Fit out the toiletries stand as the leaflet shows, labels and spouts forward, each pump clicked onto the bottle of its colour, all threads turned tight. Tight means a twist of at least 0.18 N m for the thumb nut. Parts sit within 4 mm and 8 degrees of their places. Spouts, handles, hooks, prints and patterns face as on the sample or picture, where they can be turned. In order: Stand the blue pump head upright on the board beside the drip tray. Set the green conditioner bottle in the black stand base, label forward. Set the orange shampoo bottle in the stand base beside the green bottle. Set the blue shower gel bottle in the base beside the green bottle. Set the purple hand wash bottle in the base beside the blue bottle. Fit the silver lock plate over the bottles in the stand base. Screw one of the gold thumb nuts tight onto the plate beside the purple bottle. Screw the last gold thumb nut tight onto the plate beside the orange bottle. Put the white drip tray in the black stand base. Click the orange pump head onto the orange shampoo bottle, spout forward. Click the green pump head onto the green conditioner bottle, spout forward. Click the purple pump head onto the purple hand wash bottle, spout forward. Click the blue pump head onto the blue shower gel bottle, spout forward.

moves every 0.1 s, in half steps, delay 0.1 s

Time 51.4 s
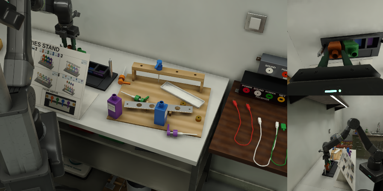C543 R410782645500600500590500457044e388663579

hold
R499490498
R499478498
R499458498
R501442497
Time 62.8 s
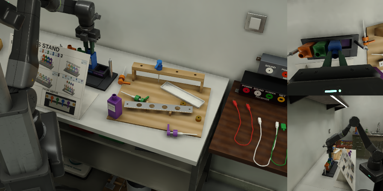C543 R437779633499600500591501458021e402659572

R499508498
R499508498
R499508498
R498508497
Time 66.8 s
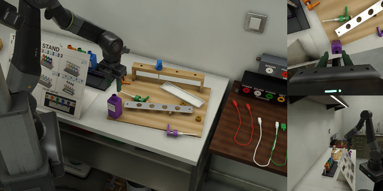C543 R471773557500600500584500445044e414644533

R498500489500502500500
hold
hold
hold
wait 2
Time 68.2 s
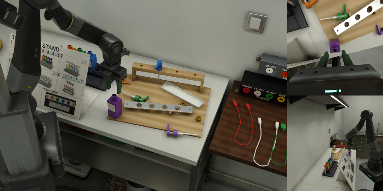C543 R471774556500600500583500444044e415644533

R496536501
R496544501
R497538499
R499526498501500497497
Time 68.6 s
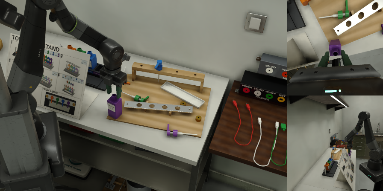C543 R471782556499600499583500444040e421648538

R499514498
R497506499500500500497
hold
R497500499500500500497
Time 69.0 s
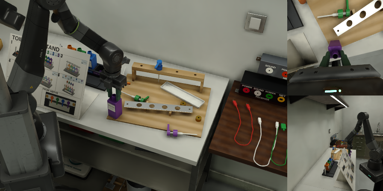C543 R471784556500600500583500444034e422649539

hold
R498498501500500500497
R500498500
R499500498500500500497
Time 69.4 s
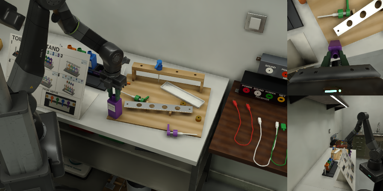C543 R471784556500600500583500444028e422649539

hold
R497498499500500500497
hold
R498498501502500499497
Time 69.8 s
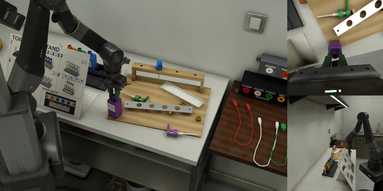C543 R471784556500600500583500444022e422649539

hold
hold
R499488498
R498474501
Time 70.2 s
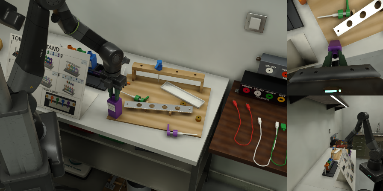C543 R471783556500600500583500444021e421648538

R498454511
R499438523
R499434549500496500500
R500442578500494500500
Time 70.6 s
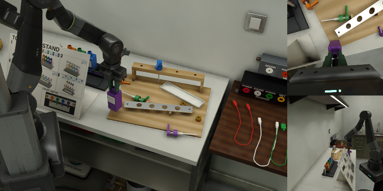C543 R471771561500600500584500445021e414645535

R501452597500494500500
R501462601500494500500
R501466601500494500500
R498466600500494500500
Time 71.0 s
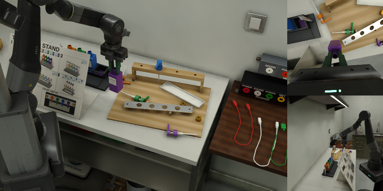C543 R472763583500600500586500449021e412646541

R490462599500494500500
R482460597503494501500
R471456592503494501500
R459454586500496500500
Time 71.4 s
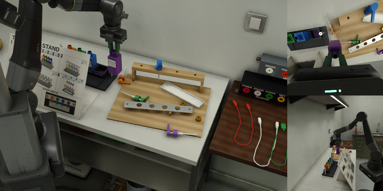C543 R468754604500600500588500453021e410648549

R445454579500494500500
R437460575
R435486568502494499500
R438520562500494500500
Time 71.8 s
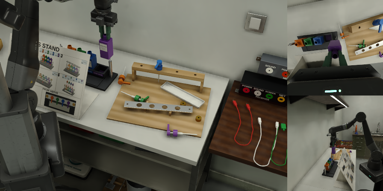C543 R456747621501600500590499456021e405649554

R458560541501496502500
R480588516
R494588502
R498574497
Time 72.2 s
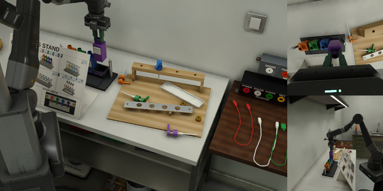C543 R450763627500600500591500458021e406654563

R498552497
R498532497
R498516497
R499508496
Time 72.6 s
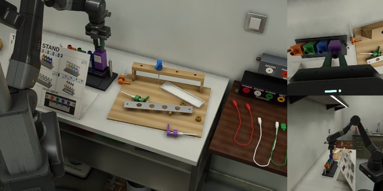C543 R450772627500600500591500458021e407657567

hold
R499498498
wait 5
R499496496
hold
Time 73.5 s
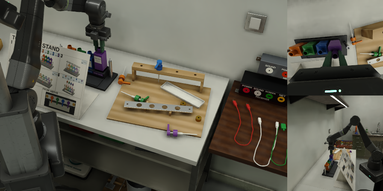C543 R450772627500600500591500458021e407657567

R499498496
hold
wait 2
R498502497
R498506497
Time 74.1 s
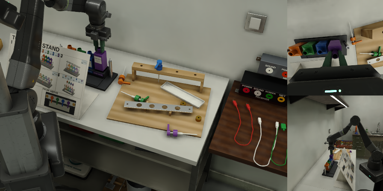C543 R450772627500600500591500458021e407657567

R499508498
R499508498
R499508498
R499508498
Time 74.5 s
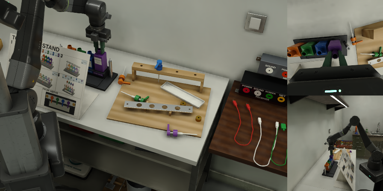C543 R450774627500600500591500458021e408658568

R499508498
R498508497
R498508497
R498508497
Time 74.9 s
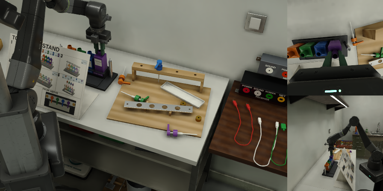C543 R450777627500600500591500458021e408659569

R499510498
R499510498
R499508498
R499508496
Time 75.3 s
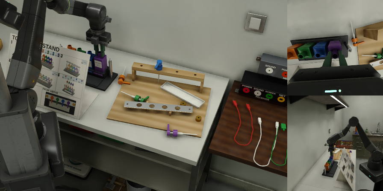C543 R450779627500600500591500458021e409660570

R499508496
R499508498
R499508498
R499508498
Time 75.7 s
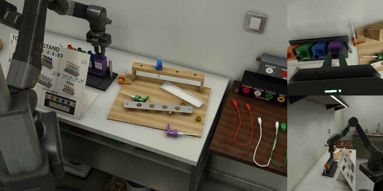C543 R450781627500600500591500458021e409661571

R498506497
R499498498
R498498497
hold
hold
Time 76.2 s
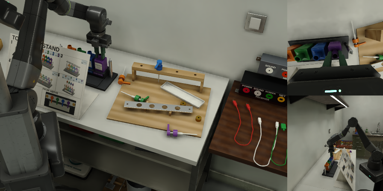C543 R450782627500600500591500458021e409661571

R499498498
hold
R499498498500500500523
hold
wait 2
